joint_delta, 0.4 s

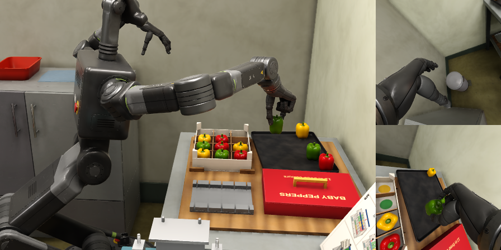R joints 135 60 -118 97 100 -55 11, 561 -293 970, 1 -1 -100, 91 41 0, 26, tips 15 18 124, 15 75 126, 7 44 63, -10 42 57, -22 41 51. L joints -44 80 102 123 96 -99 24, 324 432 1051, 0 0 -100, -100 0 0, 96, tips 15 12 123, 21 -106 124, 4 -106 125, -13 -107 122, -28 -104 102. Torso joints 183. Base. Camera -146 -1572 1517, 28 89 -37, 96 -29 1

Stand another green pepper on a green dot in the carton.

R539476485683398506745485t501508499i500492499m500500500r499501499l501499501 L501501502499501498500500 T499 B500500500
